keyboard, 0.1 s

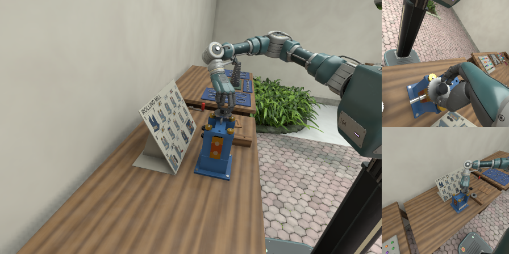R 161 349 791, 0 100 -1, 47 -1 -88, 37, tips 15 21 124, 24 72 125, 6 73 125, -10 40 62, -21 39 56. Base. Camera 1362, 4 49 87, 100 -8 0

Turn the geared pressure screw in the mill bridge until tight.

> q11 ring 0 -1 2
